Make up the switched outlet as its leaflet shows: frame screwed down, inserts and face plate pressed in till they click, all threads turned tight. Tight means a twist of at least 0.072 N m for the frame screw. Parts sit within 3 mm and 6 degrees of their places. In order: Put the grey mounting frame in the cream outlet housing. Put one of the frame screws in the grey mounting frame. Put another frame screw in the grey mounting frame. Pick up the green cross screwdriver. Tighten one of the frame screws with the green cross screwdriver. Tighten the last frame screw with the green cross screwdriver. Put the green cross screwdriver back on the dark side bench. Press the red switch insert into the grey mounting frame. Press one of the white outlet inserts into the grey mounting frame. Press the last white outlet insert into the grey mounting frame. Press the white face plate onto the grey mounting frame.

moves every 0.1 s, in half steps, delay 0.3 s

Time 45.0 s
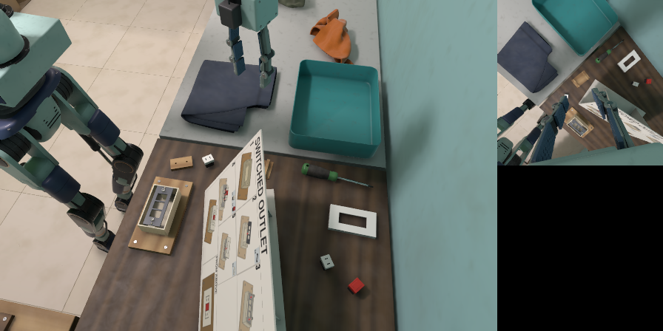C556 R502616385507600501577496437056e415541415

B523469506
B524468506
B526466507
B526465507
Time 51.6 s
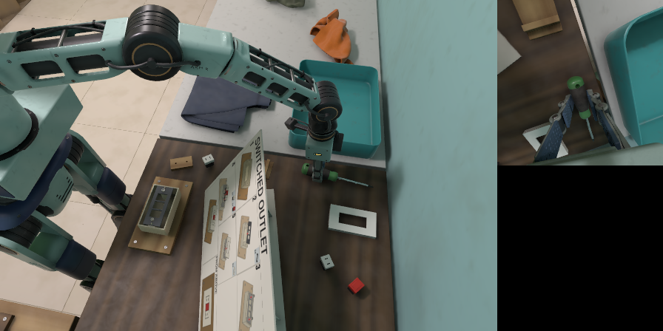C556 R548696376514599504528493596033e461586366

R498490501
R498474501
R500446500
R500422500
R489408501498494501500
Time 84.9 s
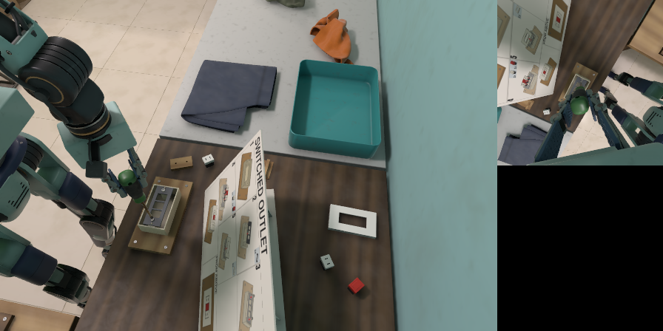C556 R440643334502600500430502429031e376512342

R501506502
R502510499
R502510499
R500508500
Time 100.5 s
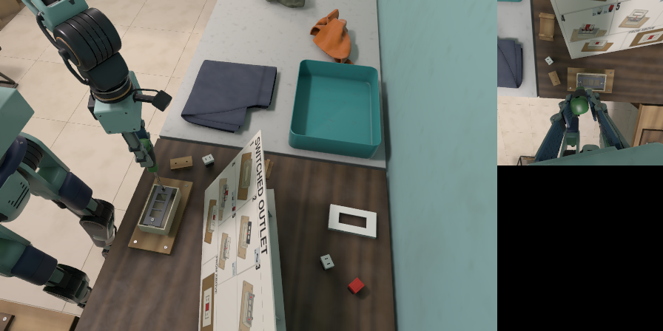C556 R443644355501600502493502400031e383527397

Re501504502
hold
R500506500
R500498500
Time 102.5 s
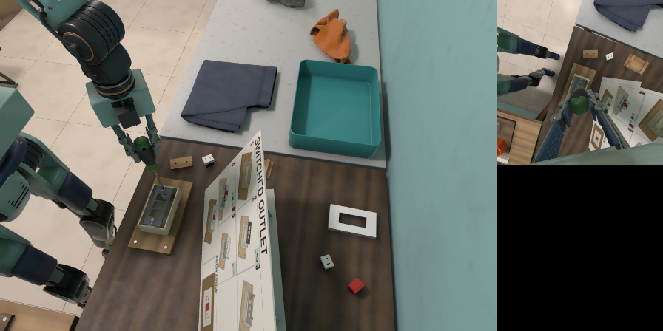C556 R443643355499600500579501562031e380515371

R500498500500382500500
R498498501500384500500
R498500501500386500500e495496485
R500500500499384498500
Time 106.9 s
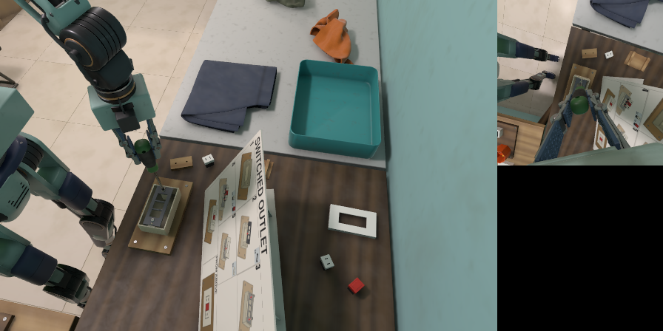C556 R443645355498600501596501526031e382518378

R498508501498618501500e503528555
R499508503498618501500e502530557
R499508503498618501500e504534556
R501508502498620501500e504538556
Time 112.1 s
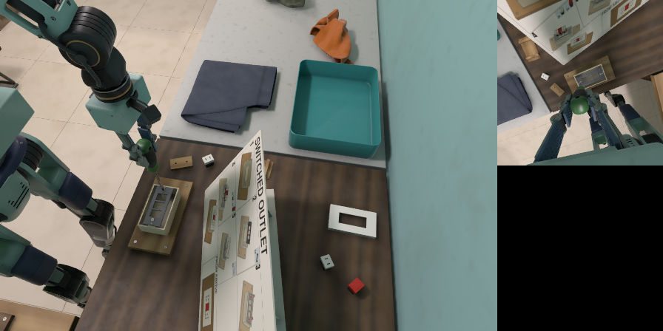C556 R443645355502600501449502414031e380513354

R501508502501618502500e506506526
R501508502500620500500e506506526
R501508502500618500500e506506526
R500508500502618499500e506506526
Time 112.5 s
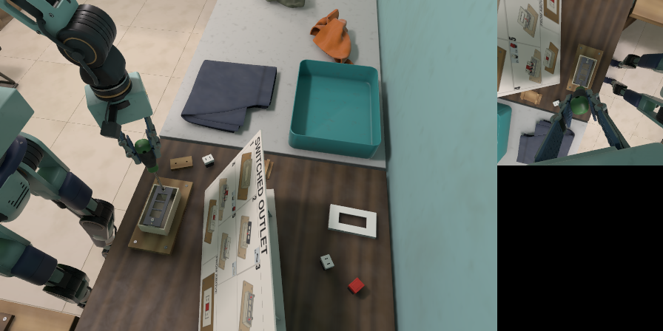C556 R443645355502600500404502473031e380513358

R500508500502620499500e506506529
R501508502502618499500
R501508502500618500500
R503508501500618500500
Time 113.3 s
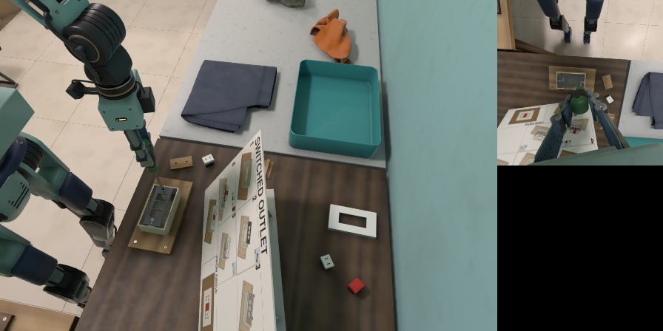C556 R443645355499600498496502600031e381515370

R502508499500620500500
R500508500500618500500
R500508500497618499500e504520547
R501508502497618499500e504524552
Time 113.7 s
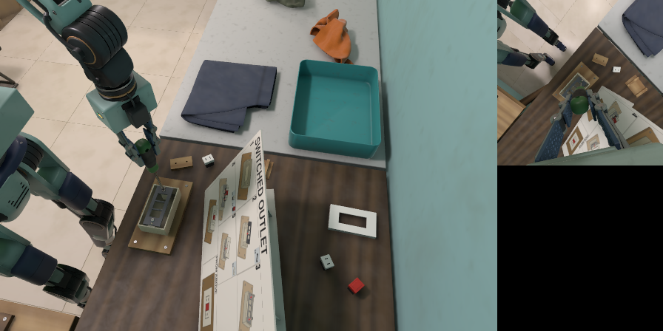C556 R443645355498600500576502565031e382517377

R500508500498622501500e504526552
R500508500498618501500e504528552
R500508500498618501500e504530552
R499508503498618501500e503534555
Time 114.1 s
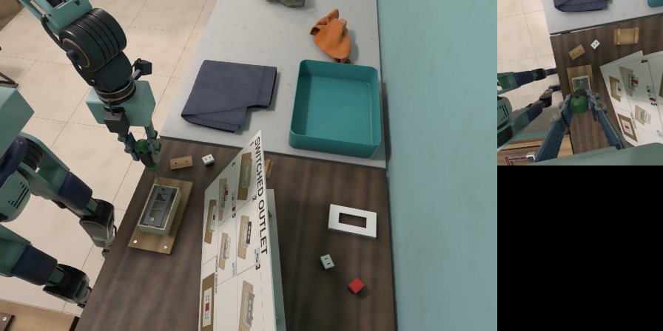C556 R443645355499600502598502481031e383521385

R499508503498618501500e504538556
R499508503498618501500e506542555
R501508502498610501500e506542551
R501508502498568501500
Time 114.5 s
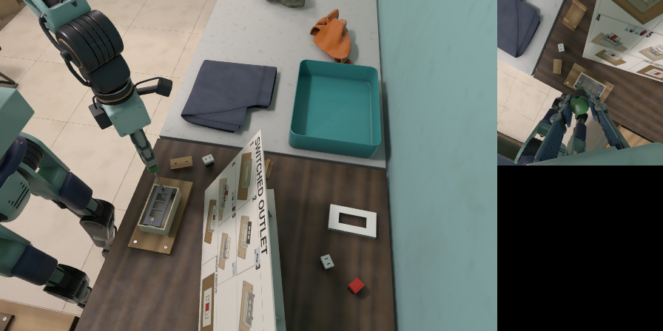C556 R443645355501600503536502407031e384529398

R501508502498524501500
hold
hold
R500498500
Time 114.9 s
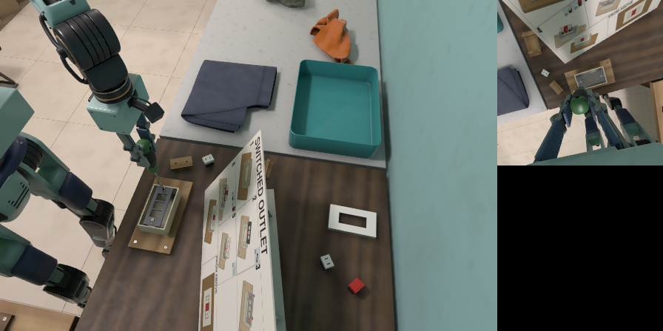C556 R443645355502600502475502403031e384533405

R500490500500492500500
R499488498500450500500
R499492498500406500500
R502496499500388500500
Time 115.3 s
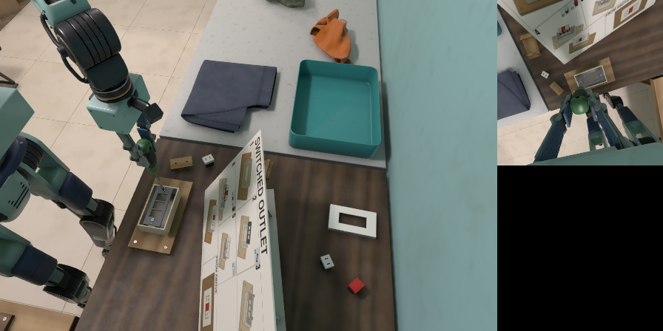C556 R443644355501600501474501403031e383533405

R501498502500384500500
R500500500500382500500e497472454
R500500500500384500500
R502498499500384500500
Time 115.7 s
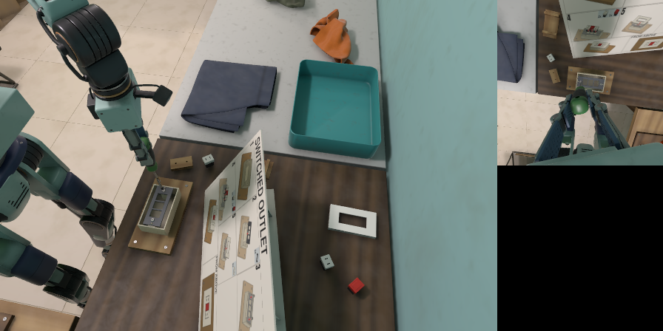C556 R443643355500600502532502405031e382527397

R502498499502384499500
R500500500502382499500
R500500500500386500500e496484466
R499498503500384500500
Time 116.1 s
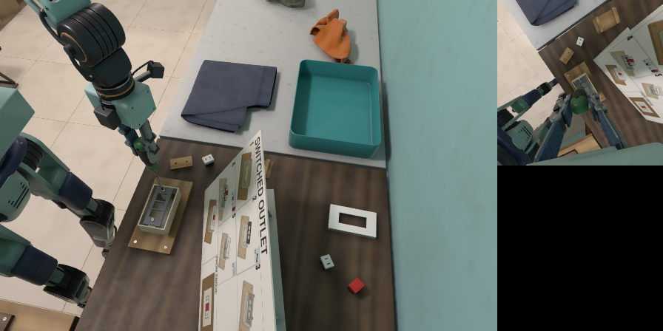C556 R443643355498600501594502466031e382521387

R501500502500384500500
R500500500500382500500
R500500500500382500500
R500498500500382500500e494492474
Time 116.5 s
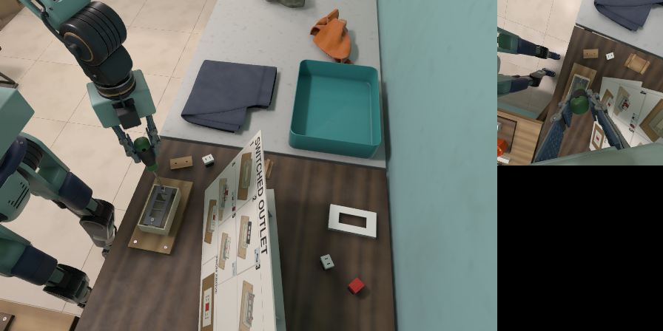C556 R443643355498600500579502561031e381516376

R500498500502384499500
R498500501500384500500
R500500500499382498500
R501500502500382500500
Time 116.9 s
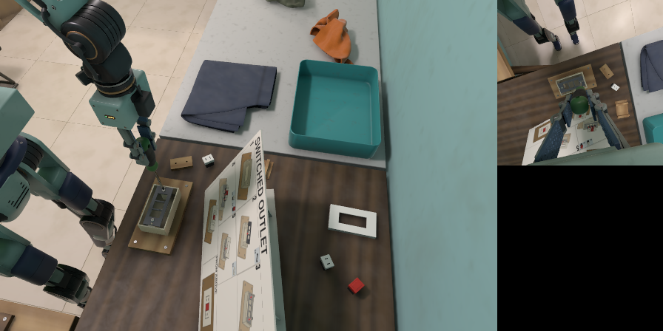C556 R444643355499600498512502599031e380515371

R498500501500384500500
R498500501500382500500
R497498499500386500500e498496483
R499500498500384500500
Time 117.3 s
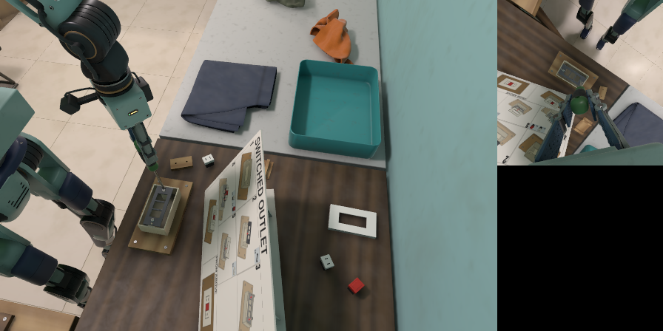C556 R443643355501600498430502572031e379513364

R500500500499384498500
R500500500499384498500
R500498500500384500500
R500498500500384500500
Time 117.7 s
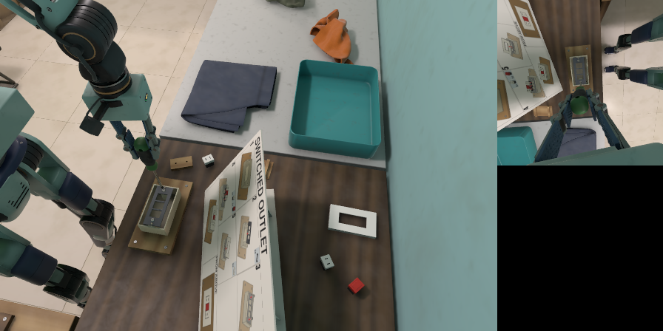C556 R443643355502600500402501479031e378512358

R500500500500392500500
R499502498500434500500
R500504500500478500500
R500506500
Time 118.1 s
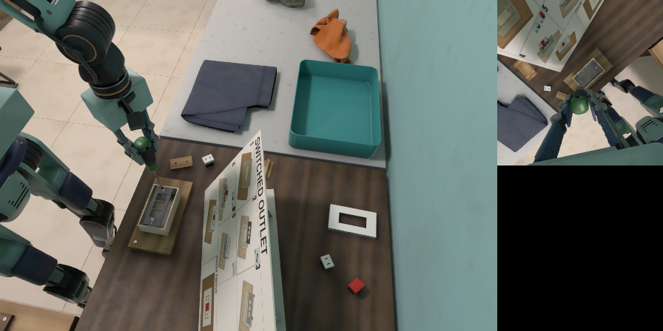C556 R443643355502600501455502411031e379512353

R500508500
R500510500
R500510500
hold
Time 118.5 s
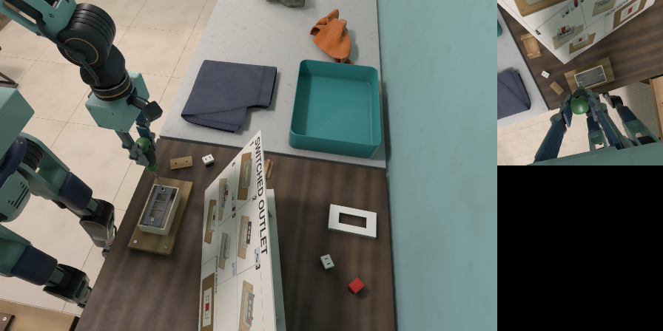C556 R443644355501600501474502404031e379512353

hold
R500508500500550500500e504502516
R500508500500600500500e503502528
R500508500500616500500e503502528
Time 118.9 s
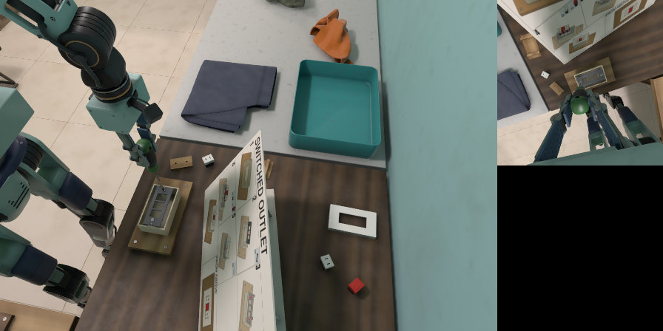C556 R443645355502600501473502404031e380513352

R500508500501618502500e504504525
R501508502501618502500e505504527
R499508503500620500500
R499508503500620500500
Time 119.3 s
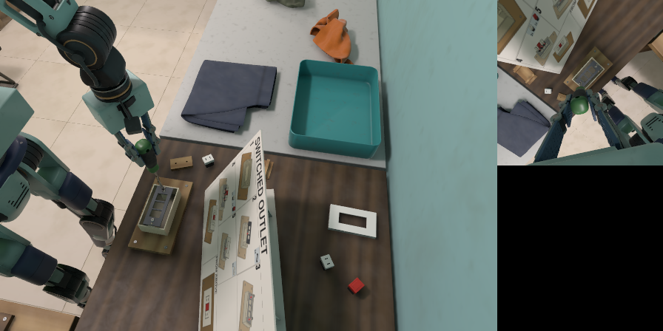C556 R443645355502600500424502435031e380513357

R501508502500618500500
R503508501503618501500
R500508500502618499500
R501508502502618499500e506510535
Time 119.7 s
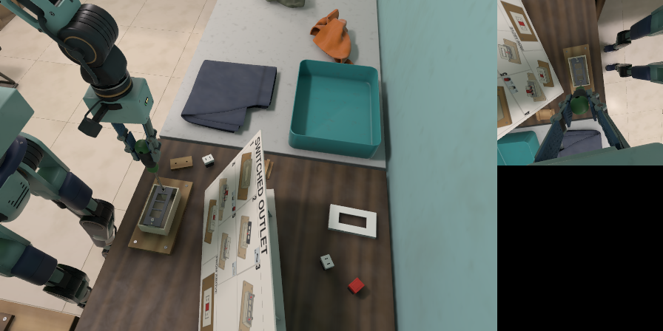C556 R443645355502600498405502530031e380514364

R501508502500620500500
R501508502500620500500
R500508500499618498500
R500508500501620497500
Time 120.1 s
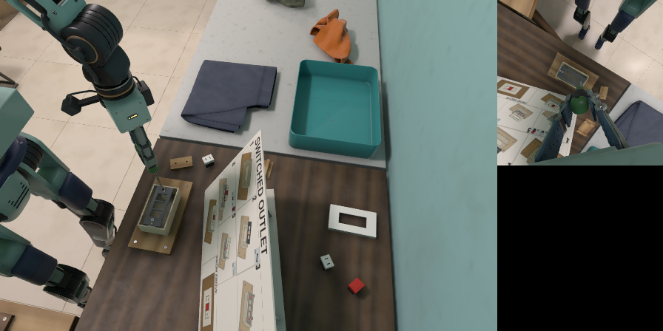C556 R443645355499600499463501593031e381515370

R502508499500620500500e507516541
R503508501500620500500e508518547
R501508502498618501500
R501508502497616499500
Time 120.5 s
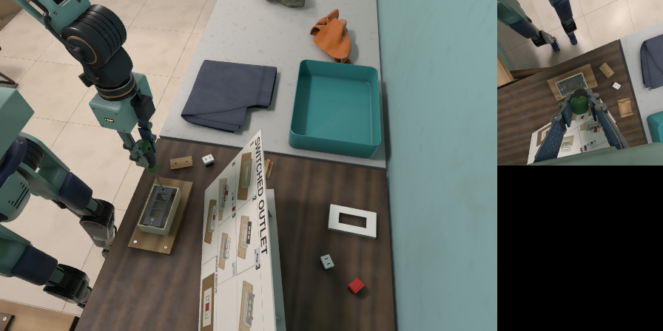C556 R443645355499600499540501592031e382517375

R500508500499618498500
R500508500499618498500e504526547
R500508500498620501500
R501508502498620501500
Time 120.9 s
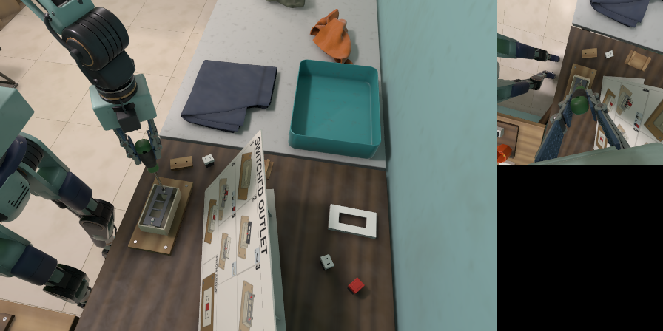C556 R443645355498600501597502526031e383520384

R501508502498620501500
R498508501498620501500e504540556
R499508503498618501500e505544558
R499508503498618501500e506544555
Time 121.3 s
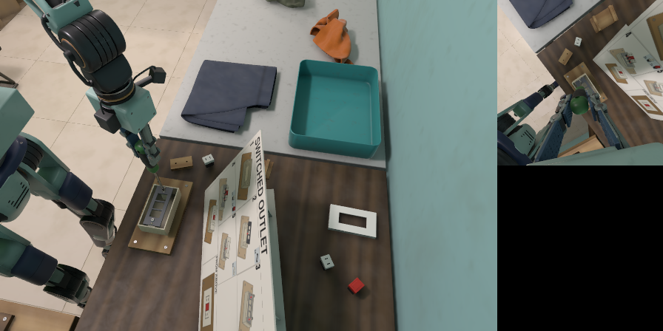C556 R443645355499600503581502441031e384525393

R501508502498610501500e506544551
R501508502498570501500
hold
hold
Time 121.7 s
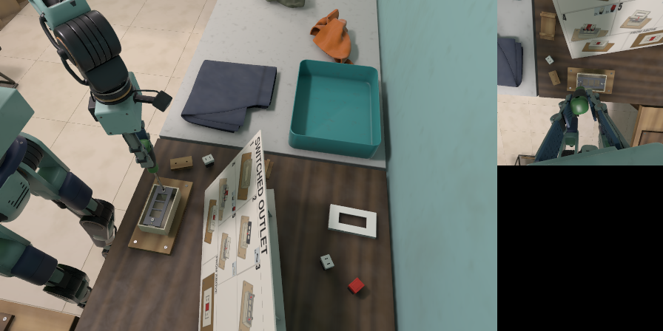C556 R443645355501600502504502400031e384533404

hold
R500498500
R500490500500494500500
R500488500500458500500
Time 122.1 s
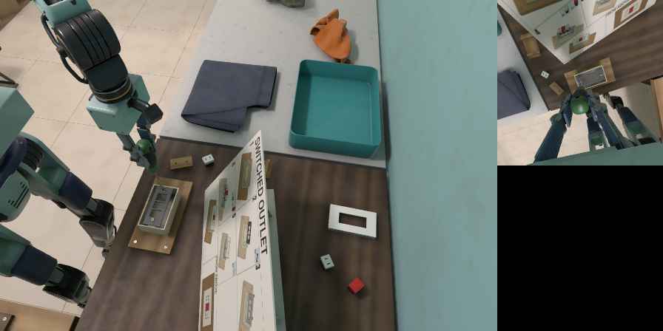C556 R443645355502600502474502403031e385536407

R500492500500418500500
R500496500500400500500
R500498500500400500500
R500500500499398498500e496472462
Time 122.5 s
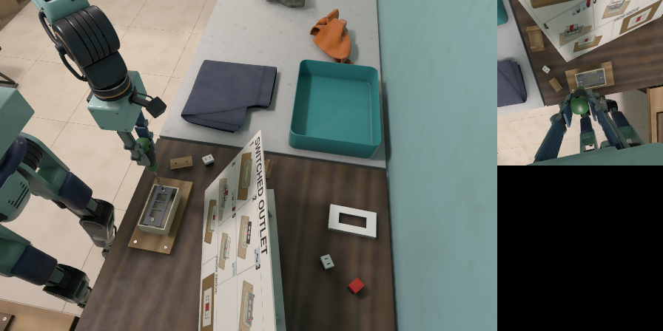C556 R443643355501600502496502400031e384534406

R502500499499398498500
R500498500500398500500
R500498500500406500500
R502500499500440500500
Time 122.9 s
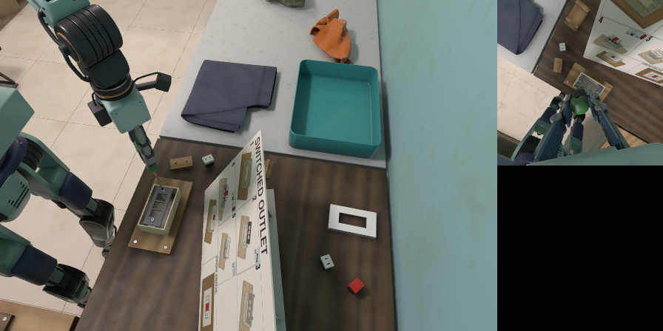C556 R443643355500600501575501434031e382525395

hold
R500500500500498500500
hold
hold
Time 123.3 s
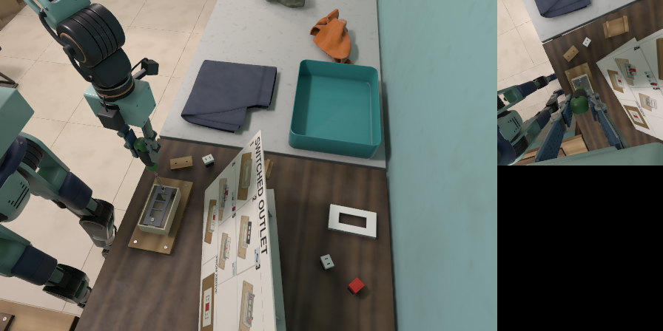C556 R443643355499600501596502473031e382522389

hold
R501500502
R499502503
R499506503
R500508500
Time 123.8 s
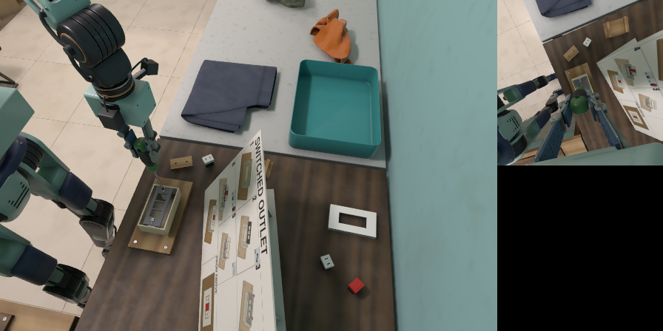C556 R443643355499600501596501473031e382522389

R500510500
R500510500
hold
R500506500
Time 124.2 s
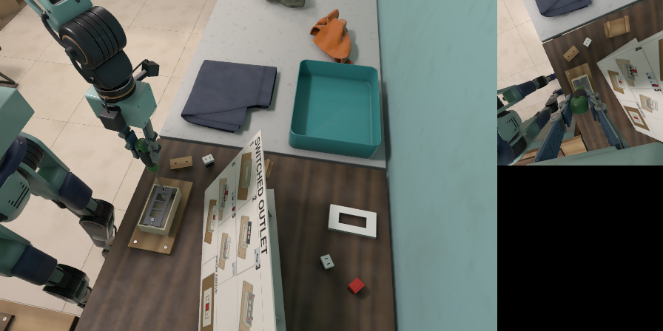C556 R443645355499600501596502473031e383522389

hold
hold
R500506500500532500500
R500506500500566500500e505520531
R498508501500580500500
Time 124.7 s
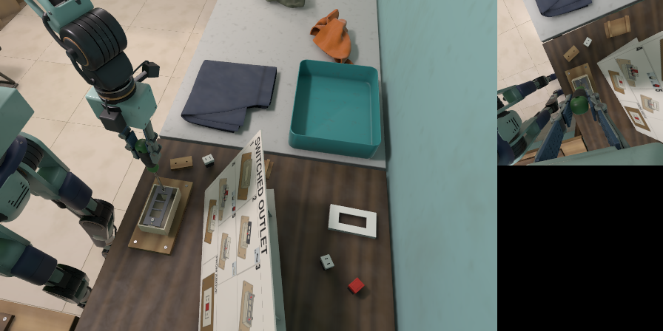C556 R443645355499600501596502473031e383523389

R499506503498574501500
R499506503500548500500
R500506500500520500500
hold
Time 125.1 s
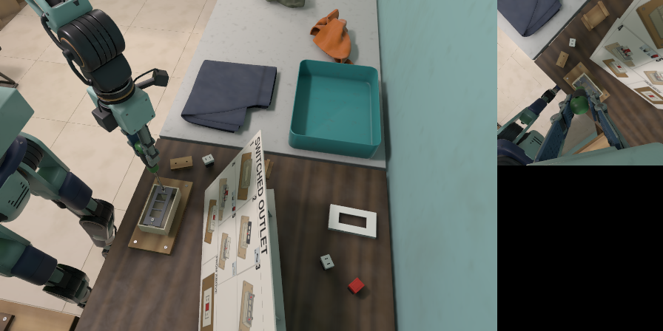C556 R443645355499600502575502434031e384525394

hold
R498504501500494500500
R498502501500488500500
R500496500500490500500
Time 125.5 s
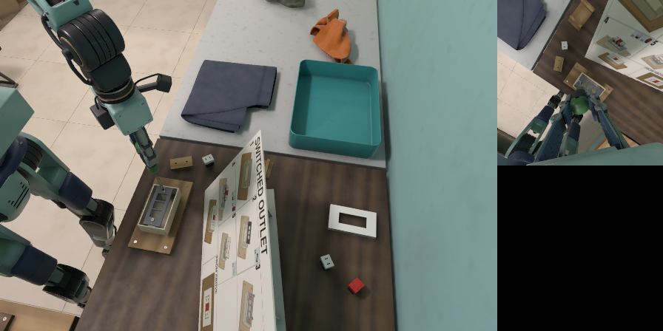C556 R443645355500600502565502424031e384527396

R500490500
R500484500
R498482501
hold
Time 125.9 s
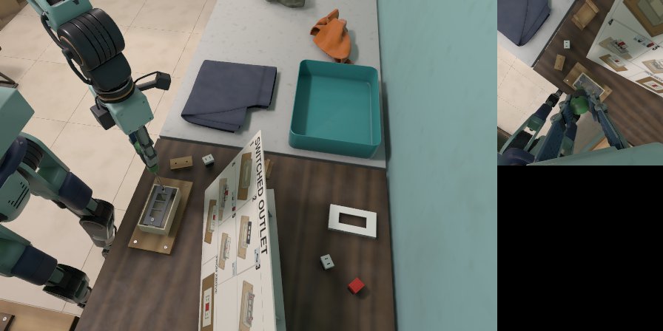C556 R443644355500600502569502428031e383526395

hold
R502500499
hold
hold
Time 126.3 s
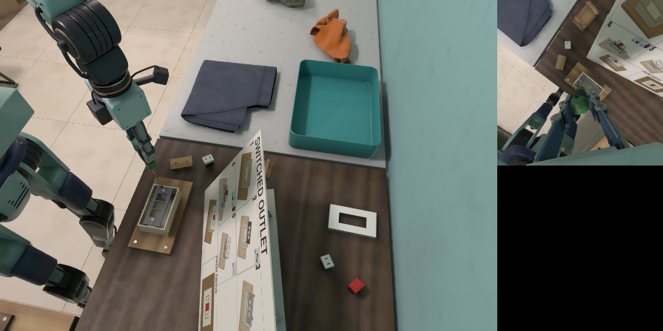C556 R443642355499600502569502428031e381525395

hold
R500488500
R501474502
R508456512500496500500
R522448525499492498500
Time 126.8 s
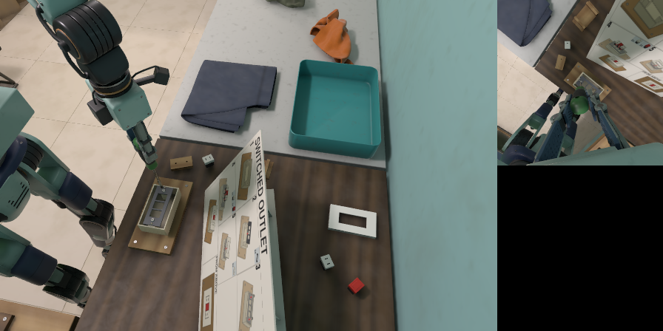C556 R443641355500600502569502428031e381525395

R541464546499484498500
R559488564498478496500e512522523
R568502573500474496500e521530528
R567502574499474494500
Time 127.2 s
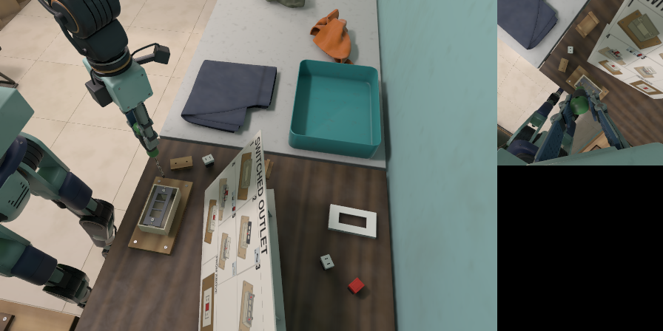C556 R448632361501600502574501433031e377523395

R561500568499476494500
R556500561501478493500
R550500553502482495500
R541498544500486496500
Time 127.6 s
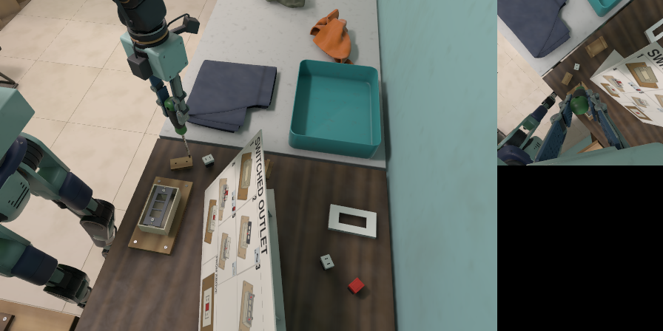C556 R463632377503600500586497448031e382530401

R532500536500488496500
R525500528501490497500
R518500518499494498500
R510500511499496498500
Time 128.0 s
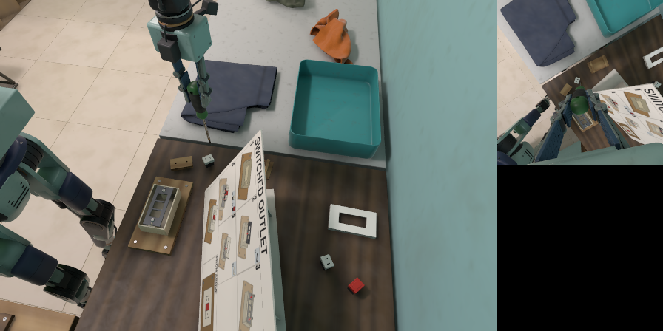C556 R472632387506600500591495459031e386534403

R503498505
hold
R502500499
hold
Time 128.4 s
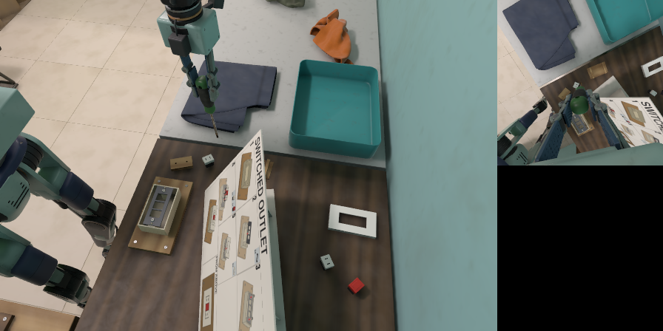C556 R474632390507600500592494462031e387535404

hold
hold
B505501500
B516505500
B531510500
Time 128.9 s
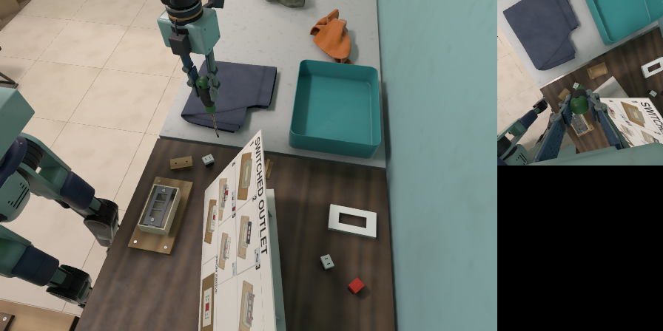C556 R474632390507600500592494462031e387535403

B543514500
B548516500
B545515500
B537512500
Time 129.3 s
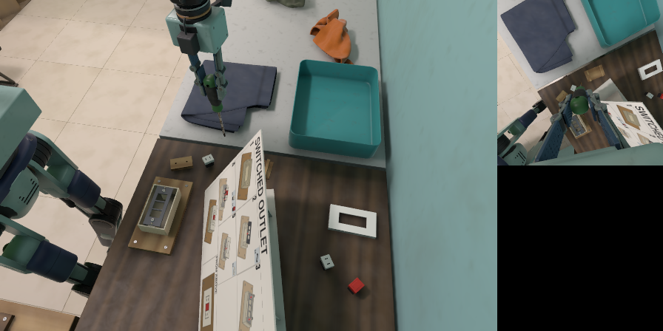C556 R484632391508600500592493462031e400535405

B522507500
hold
hold
hold
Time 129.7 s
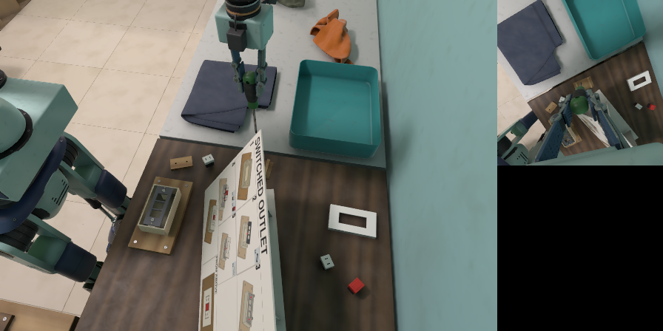C556 R504632394507600500592494462031e417535407

hold
hold
hold
R509500495499494498500
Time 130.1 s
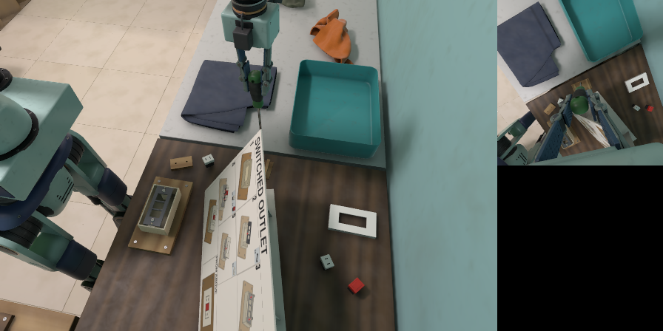C556 R503632394507600500592493462031e416535407

R522502491498484496500
R543504483497470495500
R560506476494458492500
R572508470493448490500
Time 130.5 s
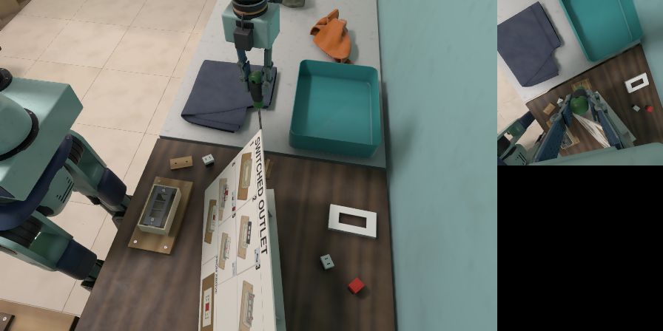C556 R504632393508600500593493464031e417535407

R579508466492442488500
R585508464489440488500
R586508465487440488500
R586508465487440488500e549534468
